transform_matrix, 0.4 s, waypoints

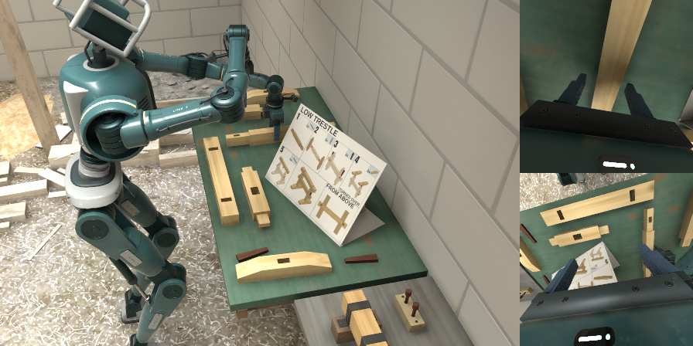R 440 47 334, 0 0 -100, 0 100 0, 110. L 606 237 40, -1 0 -100, -1 -100 0, 70. Base. Camera 168 -1491 1220, 17 77 -61, 98 -22 0
right matrix: -1.000 0.001 0.001 0.440 0.001 1.000 0.000 0.047 -0.001 0.000 -1.000 0.334; gripper: 0.110
left matrix: 1.000 -0.010 -0.007 0.606 -0.010 -1.000 0.001 0.237 -0.007 -0.001 -1.000 0.040; gripper: 0.070
base: 0.000 0.000 0.000

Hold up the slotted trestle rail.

left matrix: 1.000 -0.009 -0.004 0.606 -0.009 -1.000 0.001 0.237 -0.004 -0.001 -1.000 0.017
